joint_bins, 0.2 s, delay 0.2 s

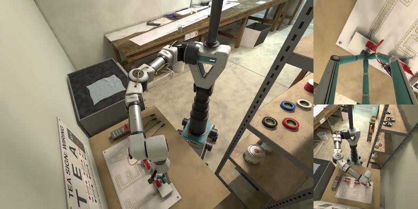R joints 98 10 -107 52 -78 77 -24, 687 16 63, 6 2 -100, -44 -90 -4, 2, tips 0 -7 197, 5 4 198, -7 4 198. Torso joints 320. Base. Camera 860 178 835, -56 -42 -72, -50 86 -11

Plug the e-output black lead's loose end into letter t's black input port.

131 130 129 131 128 129 130 2 128 111 136 147 139 140 108 139 140 128 128 128 128
